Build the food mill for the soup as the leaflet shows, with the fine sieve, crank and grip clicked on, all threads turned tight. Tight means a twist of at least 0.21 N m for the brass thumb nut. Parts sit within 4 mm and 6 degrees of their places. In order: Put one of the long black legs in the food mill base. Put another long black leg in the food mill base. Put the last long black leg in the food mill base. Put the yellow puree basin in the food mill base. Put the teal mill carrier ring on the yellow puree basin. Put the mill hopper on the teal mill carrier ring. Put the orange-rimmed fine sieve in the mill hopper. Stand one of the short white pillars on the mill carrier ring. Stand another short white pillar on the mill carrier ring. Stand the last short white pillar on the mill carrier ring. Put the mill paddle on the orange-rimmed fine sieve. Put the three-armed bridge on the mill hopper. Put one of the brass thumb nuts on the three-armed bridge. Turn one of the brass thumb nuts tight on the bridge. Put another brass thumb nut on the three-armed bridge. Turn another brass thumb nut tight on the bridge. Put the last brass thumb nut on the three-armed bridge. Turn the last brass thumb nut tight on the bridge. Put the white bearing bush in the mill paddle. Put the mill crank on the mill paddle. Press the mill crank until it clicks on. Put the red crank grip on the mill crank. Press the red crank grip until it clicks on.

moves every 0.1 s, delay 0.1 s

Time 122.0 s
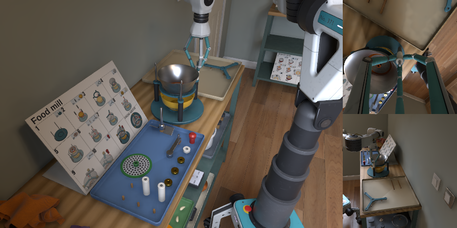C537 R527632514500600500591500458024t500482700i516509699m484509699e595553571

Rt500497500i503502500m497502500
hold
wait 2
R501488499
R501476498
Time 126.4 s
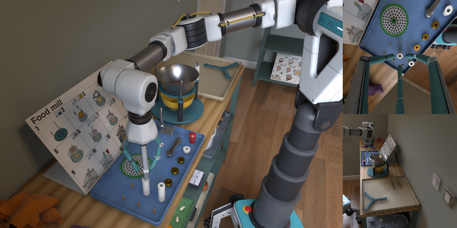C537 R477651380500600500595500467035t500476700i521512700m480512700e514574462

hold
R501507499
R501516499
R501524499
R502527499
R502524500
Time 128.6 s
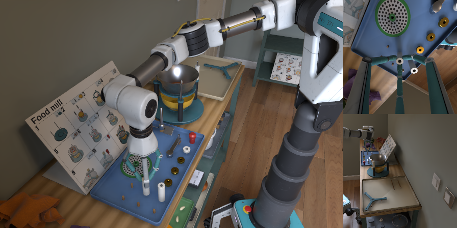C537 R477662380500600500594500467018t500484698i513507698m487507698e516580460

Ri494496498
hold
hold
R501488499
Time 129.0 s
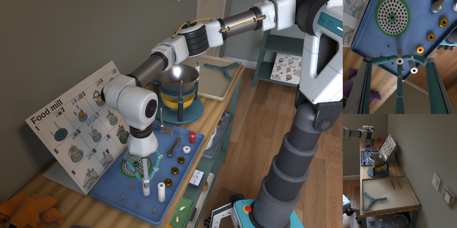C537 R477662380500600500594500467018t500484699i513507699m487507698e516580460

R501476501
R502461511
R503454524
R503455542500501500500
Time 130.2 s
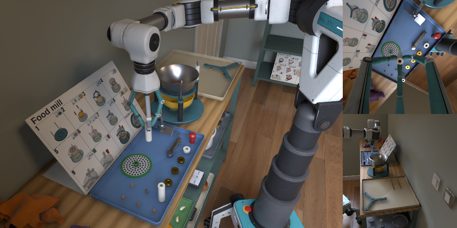C537 R478635419500600499593500464018t500484699i513507699m487507698e515568500

R504470572501501499500m506498499
R503470572501502499500
R503470572
R504471571500502500500
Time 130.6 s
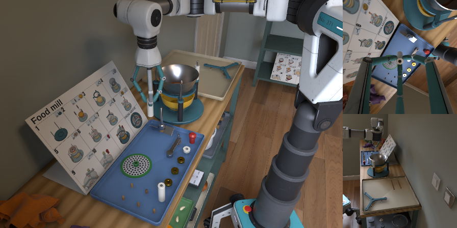C537 R479626442500600500593500463018t500484699i513507699m487508699e522564519

R504471571500502500500
R504470571
R504470571501502500500
R504470571
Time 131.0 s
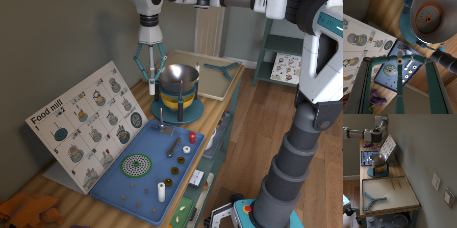C537 R480618464500600499592500461018t500484699i513507699m487508699e532560535

R504471571501502499500
R503471570
R503472567
R503476559500501500500
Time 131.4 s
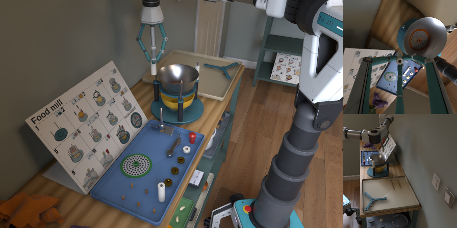C537 R480609487500600500591500459018t500484699i513507699m487508699e543557547

R503481549
R503490534
R502499521501501500500
R502503510
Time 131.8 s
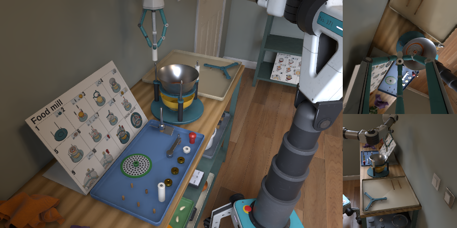C537 R481603504500600499591499459018t500484699i513507699m487508699e551555553

hold
hold
hold
hold
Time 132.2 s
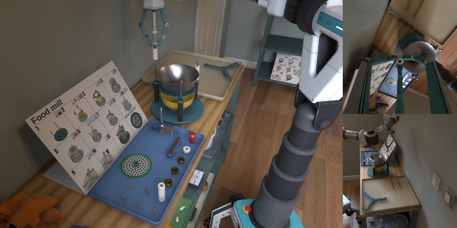C537 R481604507500600500591500458018t500484699i513507699m487508699e552555554

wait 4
R501505503
R500511506
R500514507i493497498e507502505
R501514504e506501504
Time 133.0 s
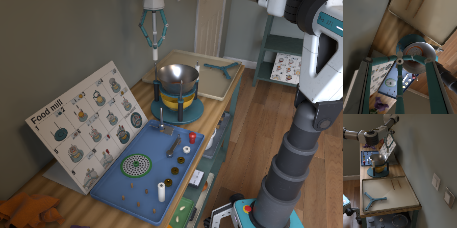C537 R481605508500600500591500458018t500484699i513507699m487508699e553555554

R501511501
R502510499
hold
hold
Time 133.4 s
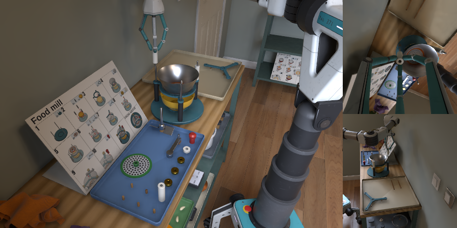C537 R481609509500600500591500458018t500484699i513508699m487508699e554556555

hold
hold
R501507499
R501516500
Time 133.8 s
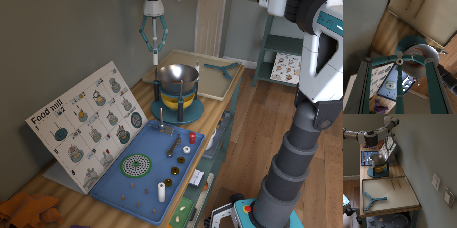C537 R481611509500600500591500458018t500484699i513508699m487508699e554556555

R501529500t500503499m507497497
R501537500
R502540499
R502537499
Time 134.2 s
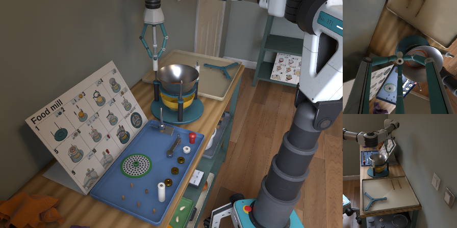C537 R480620509500600500591500458017t500484699i513508699m488507699e555558556

R502530499
R502523499
R501516499
R501512499t500503500i495497499m505499499
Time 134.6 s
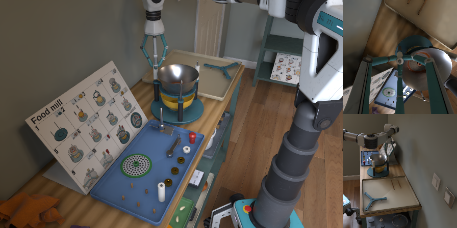C537 R481630509501600500591500458017t500484699i513508699m488507699e556561556

Rt500501500i498499500m502500500
R501503499t500499500i500501500m499500500
Rt500498500i501501500m499500500
Ri502501499m498501499
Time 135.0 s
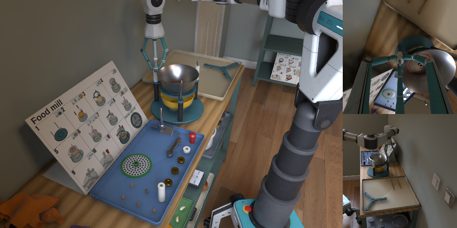C537 R480632509500600500591500458020t500483699i514508700m486508699e556562556

Rt500497500m498501500
Ri503502500m497502500
Rt500497500i504502501m496502501
Rt500498500
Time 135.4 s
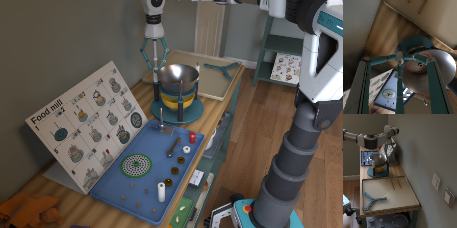C537 R480632509500600500591500458026t500480699i517510699m484510699e556562556

hold
Rt500499500
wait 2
R502488499
R502478497m499501500
R502466487
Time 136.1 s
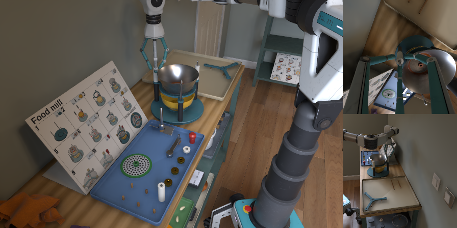C537 R480632509500600500591500458031t500478699i519511700m482511699e556562556

R503462474t500498500i502501500m498501500
R504472456500499500500
R505489441
R506503432500498500500e470502477
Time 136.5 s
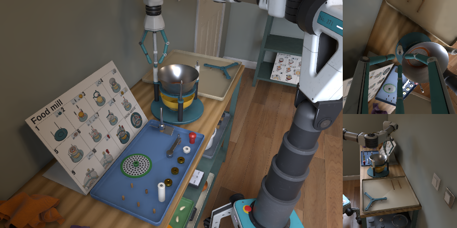C537 R481622503500600500591500458034t500476699i520512700m480512700e553560554

R506510428e468506473
R506512427500498500500e466507469
R506513426e467509468
R507514426500498500500
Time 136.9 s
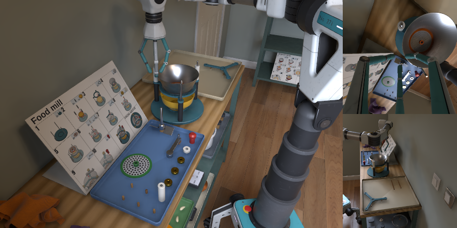C537 R482624482500600500592500460035t500476699i521512700m479512700e542561546

R507514427
R507513427
R507514427499499500500
R507514427499498500500
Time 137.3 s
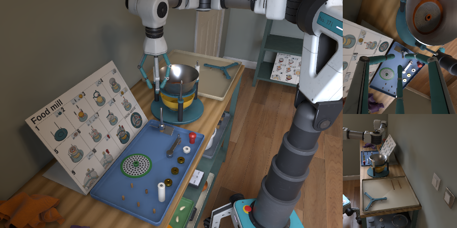C537 R484629459500600500592500461035t500476699i521512700m479512700e531564533

R506514427
R506514426
R507513426500498501500
R507513426
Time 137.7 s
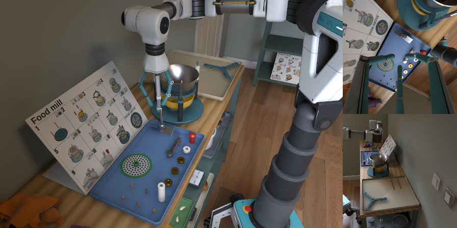C537 R485633437501600500593499463035t500476699i521512700m479512700e522568517

R507514427
R507514427500498500500
R507514427
R506514427
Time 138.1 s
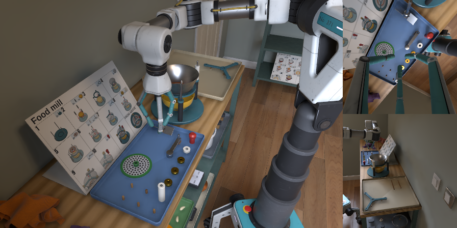C537 R487638414500600500593500465035t500476699i521512700m479512700e515571497

R507514427499499501500
R506513429499498501500
R506513433
R505514444
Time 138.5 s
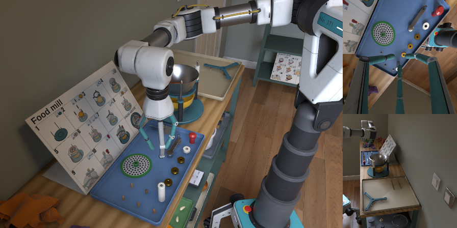C537 R489643391501600500594499466035t500476699i521512700m479512700e513573476

R505516455
R504516471
R503515484
R502511493
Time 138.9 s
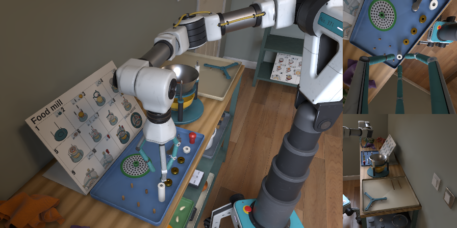C537 R490648376501600500594500467035t500476699i521512700m479512700e514575461

hold
hold
hold
hold
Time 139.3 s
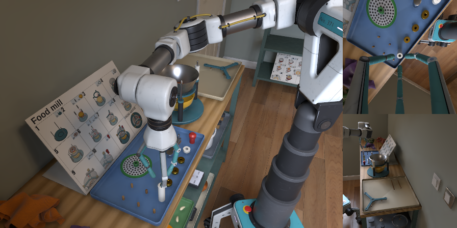C537 R490651374500600500594500467035t500476699i521512700m479512700e515576460

hold
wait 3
R501507500
R501516500
R501524500
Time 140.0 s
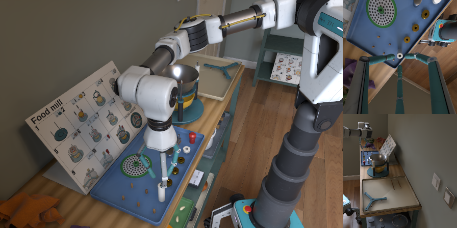C537 R490652374500600500594500467035t500476699i521512700m479512700e515576460

R501527499
R501524499
R501519499
R501511499
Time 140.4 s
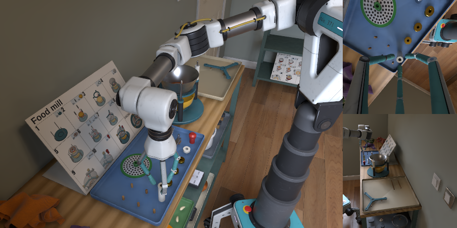C537 R490660374500600500594500467035t500476699i521512700m479512700e516580460

hold
hold
Rt500502500i497498500m502499500
Rt500508500i492496500m507496500
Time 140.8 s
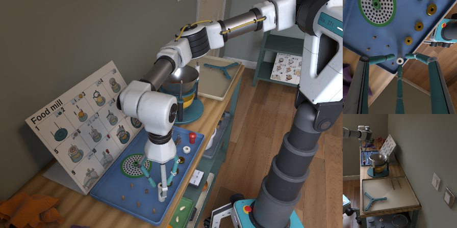C537 R490662374500600500594500467035t500476699i521512700m479512700e516581459

Rt500501500i498499499m502499499
Rt500505499i493496498m507496498
Rt500502500i498499500m502499500
Rt500504501i497498501m502499501
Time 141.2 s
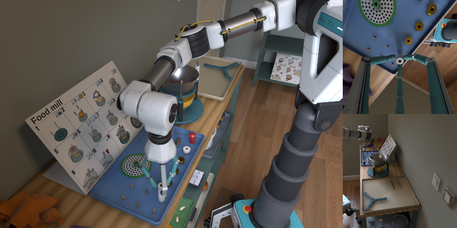C537 R490662374500600500594500467021t500482699i514508698m486508698e516581459

Rt500503501i502501501m498501501
Rt500501500i499500500m500500501
Rt500503498i494496497m506497498
Rt500504498i492495497m508496497
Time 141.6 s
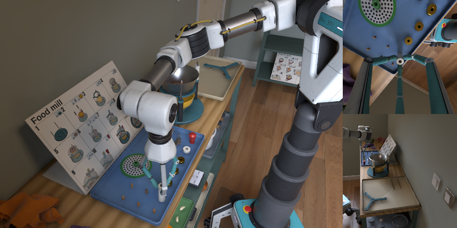C537 R490662374500600500594500467020t500484700i514508700m485509700e516581459

Rt500505499
Rt500505499m506497498
hold
Ri493496498
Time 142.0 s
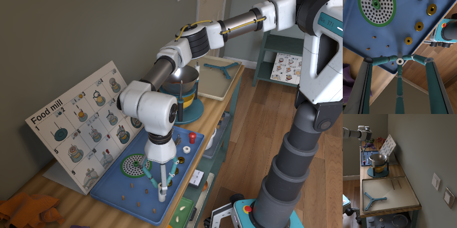C537 R490662374500600500594500467017t500485699i513507699m487507699e516581459

hold
hold
R501488499
R501477501
R503462509
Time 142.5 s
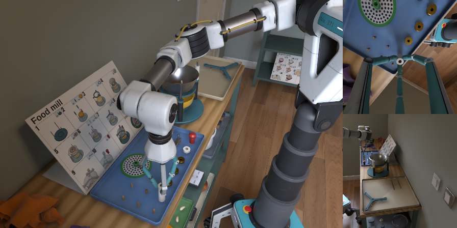C537 R490662374500600500594500467017t500485699i513507699m487508699e516581459

R505453520
R508452537500501500500
R511456550
R513460560500502499500
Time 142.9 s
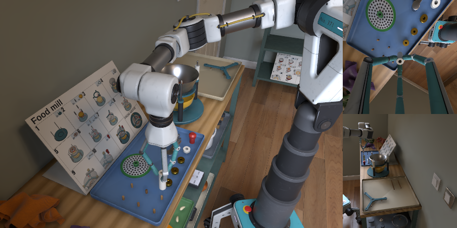C537 R491649379500600499594500467017t500485699i513507699m487508699e514576466

R514463564
R514463565501502499500
R514464566i492496498m505496499
R514464566501502500500
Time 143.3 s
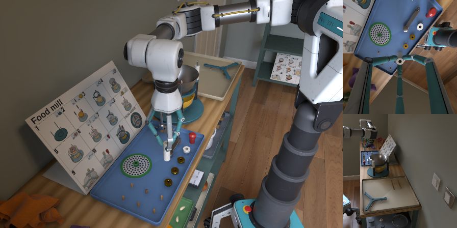C537 R494637399500600499594500465017t500485699i513507699m487508699e513571486

R514464566501502500500
R515465566
R515464565501502499500
R515464565501502499500i494495498m507498498
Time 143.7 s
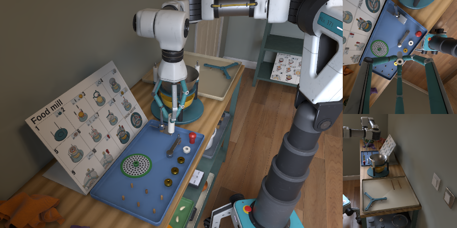C537 R498626420499600499593500463017t500485699i512508699m486507700e517566506

R514464565501502499500
R514465565501502499500
R514465565501502500500
R514465563501502500500e538480554
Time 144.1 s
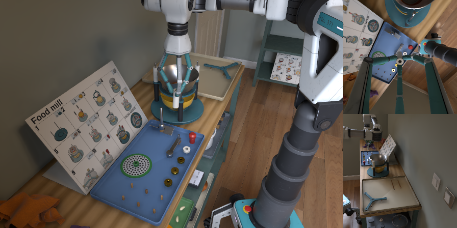C537 R502616441500600499592500461017t500485699i513507700m487507700e525561524

R514467560500502500500e541474552
R512471553e539477545
R511477544e535485536
R508487530501501499500
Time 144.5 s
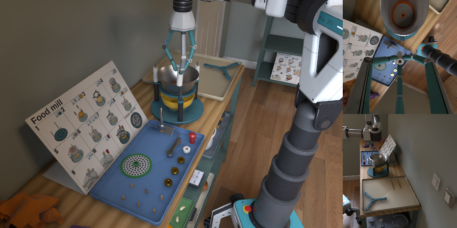C537 R506606460499600499591500459017t500485699i513507700m487507700e537554541

R505497518
R503502508
hold
hold
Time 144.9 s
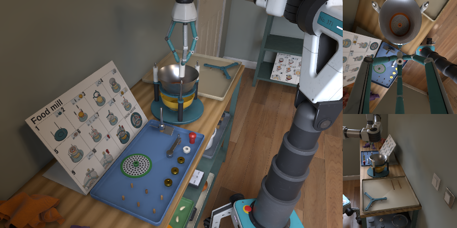C537 R508603468500600500591500459017t500485699i513507700m487507700e542553546

hold
hold
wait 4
R501506504
R501512508
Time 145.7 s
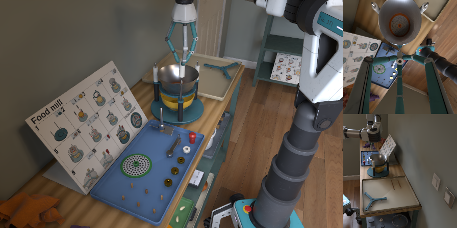C537 R508604469500600500591500458017t500485699i513507700m487507700e543553546

R502515508
R502514505
R501512501
R501510499
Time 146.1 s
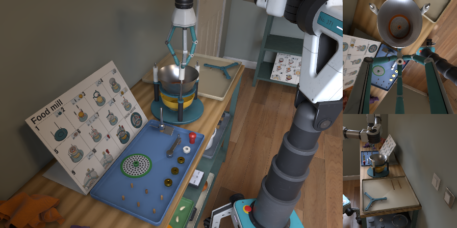C537 R508608471500600500591500458017t500485699i513507700m487507700e545555548

R501507499
hold
hold
hold
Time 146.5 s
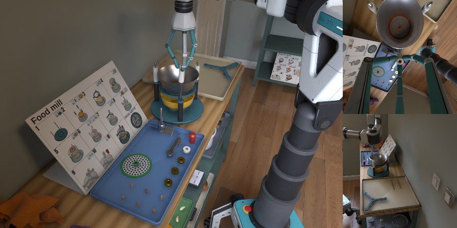C537 R508611471500600500591500458017t500485699i513507700m487507700e545556549

hold
R501507499
R501516499
R501529499
R501537499
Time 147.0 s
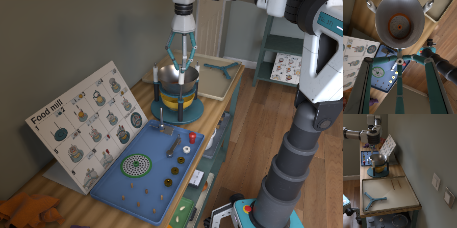C537 R508614471500600500591500458017t500485699i513507700m487507700e545557549

R501540499
R501538499t500504499i492495497m506496498
R501530499
R501524500
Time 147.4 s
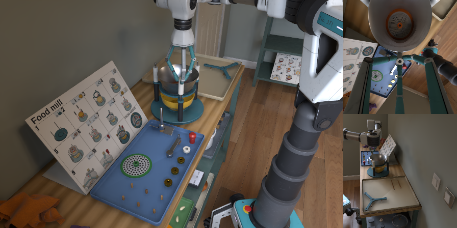C537 R507626471501600500591500458017t500485699i513507700m486507700e546561550

R501517499
R501512499t500503499i495497498m505498498
Rt500501500i498499500m502499500
R501503499t500499500i501500500m499500500
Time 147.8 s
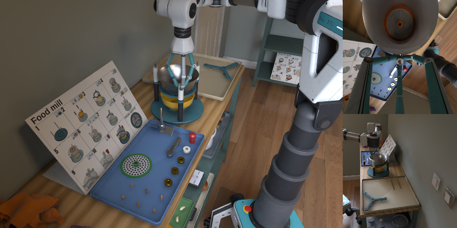C537 R507632471501600500591500458018t500484699i513507700m486507699e547563550

Rt500499500i501501500m499501500
Rt500498500i502501500m498501500
Rt500497500i502501500m498501500
Rt500495500i505503500m495503500
Rm496503500
